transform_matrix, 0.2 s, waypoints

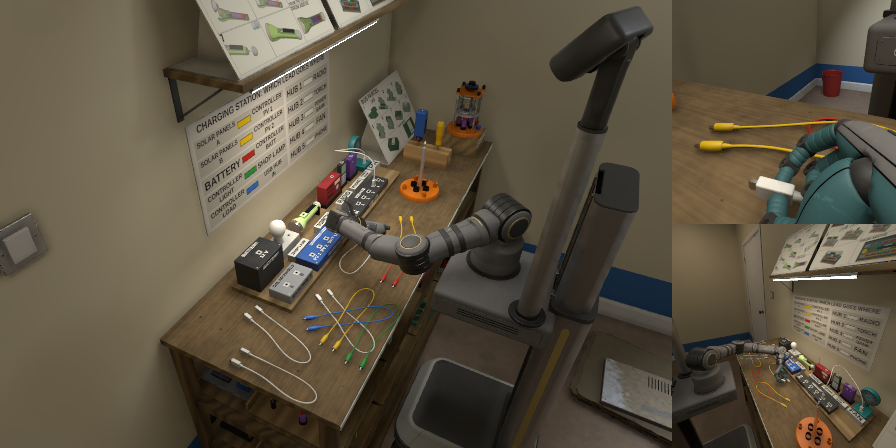R 453 -99 24, 14 -73 -67, -98 -19 0, 0, tips 15 30 90, 18 47 92, 5 38 55. Base. Camera -20 1101 1002, 38 -71 -60, -88 -47 0
matrix: 0.122 -0.982 0.141 0.453 -0.658 -0.187 -0.730 -0.099 0.743 -0.003 -0.669 0.024; gripper: 0.000; thumb: 0.015 0.030 0.090; index: 0.018 0.047 0.092; middle: 0.005 0.038 0.055
base: 0.000 0.000 0.000

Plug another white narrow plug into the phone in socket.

matrix: 0.122 -0.983 0.140 0.453 -0.657 -0.186 -0.731 -0.099 0.744 -0.002 -0.668 0.057; thumb: 0.016 0.036 0.088; index: 0.017 0.041 0.089; middle: 0.005 0.038 0.054
